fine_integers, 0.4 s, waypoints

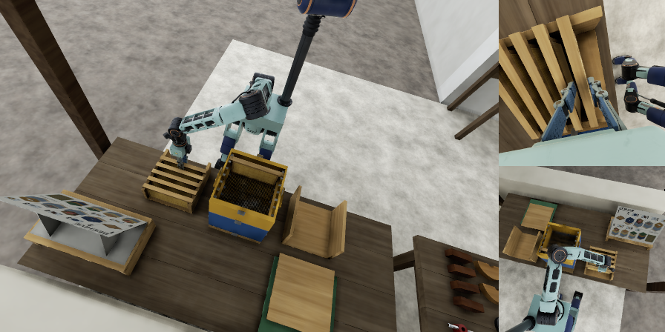R 423 -271 124, 0 0 -100, -100 0 0, 31. Base. Camera 1046 104 1228, -55 -3 -83, -28 95 15
42253,-27086,12398,22194,-22207,-36,3095,0,0,0

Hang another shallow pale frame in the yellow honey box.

42253,-27073,12413,22191,-22209,-15,0,7,0,0
